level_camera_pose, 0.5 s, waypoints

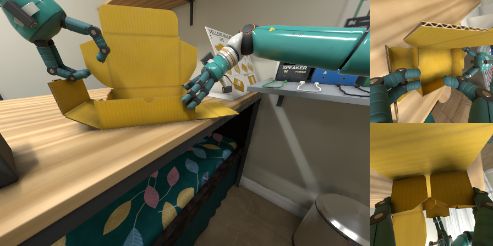R -5 91 378, -76 63 -16, 16 -6 -99, 126, tips 0 -82 142, 12 81 143, -12 82 142. L -211 14 332, 53 79 31, 81 -58 8, 38, tips 0 29 129, 12 -26 130, -12 -25 130. Base. Head -7 25. Camera 977, 0 42 91, 100 0 0
R499523345424563484516494401126t500500500i500500500m500500500 L447503333553579531581442508038t500500500i500500500m500500500 B500500500 E500500

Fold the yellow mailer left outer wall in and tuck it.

Rt500506503i500493503m500498501 L433501329556577531579439507029t500493498i500504499m500503499 E499500
